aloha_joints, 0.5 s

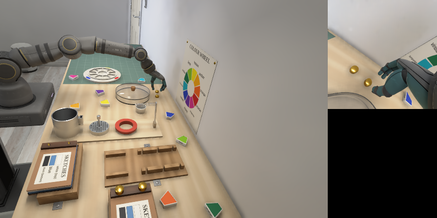R joints -18 68 -39 37 27 46 16, 724 41 859, 0 0 -100, 96 -27 0, 31, tips 12 18 105, 20 61 106, 6 61 105. Torso joints 468. Base. Camera 437 -879 1350, 29 79 -54, 95 -27 13
[-0.321, 1.192, -0.684, 0.642, 0.466, 0.804, 0.277, 0.38, 0.012, 0.018, 0.105, 0.020, 0.061, 0.106, 0.006, 0.061, 0.105, 0.468, 0.000, 0.000, 0.000]

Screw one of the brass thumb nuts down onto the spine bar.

[-0.312, 1.304, -0.695, 0.563, 0.455, 0.778, 0.368, 0.27, 0.012, 0.024, 0.105, 0.020, 0.056, 0.106, 0.006, 0.057, 0.105, 0.468, 0.000, 0.000, 0.000]
